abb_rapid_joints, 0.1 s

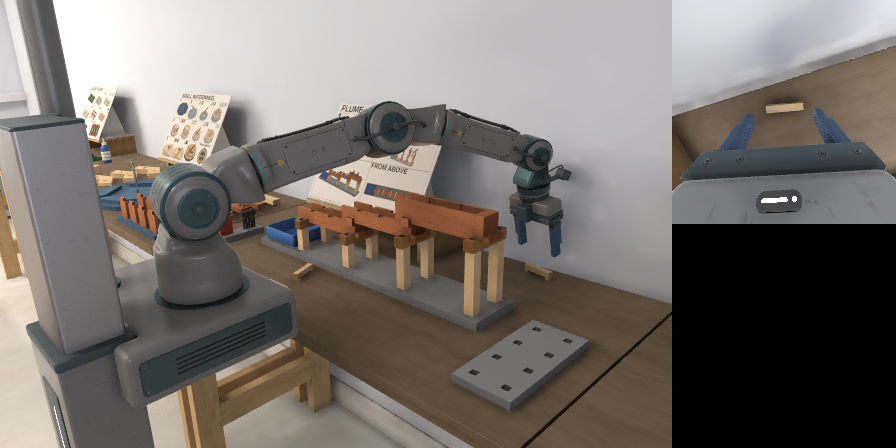R joints 14 73 -15 37 18 59 -12, 783 -233 77, 19 -4 -98, -21 -98 0, 86. Torso joints 576. Base. Camera -329 -837 548, 61 73 -32, 75 -66 -5
MoveAbsJ [13.5,73.4,-15.4,37.4,18.3,59.4,-12.4], vmax, fine, tool0;
g_MoveTo 85.6;
Set_torso [575.9];
Set_base [0.0,0.0,0.0];

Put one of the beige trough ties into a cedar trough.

MoveAbsJ [13.9,76.1,-14.8,36.7,18.5,56.8,-13.0], vmax, fine, tool0;
Set_base [0.2,0.0,0.0];
